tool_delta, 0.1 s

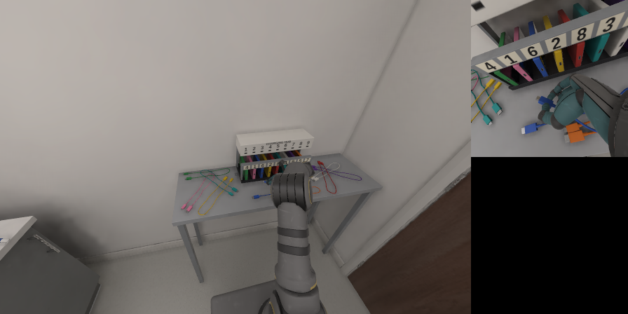R 158 587 573, -81 57 -11, 25 51 82, 3, tips 16 28 90, 15 49 92, 5 38 53. Base. Camera 1504, 0 59 81, 100 0 0

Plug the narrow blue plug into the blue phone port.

R502501500503505507497t501508496i502492496m500500500 B500500500
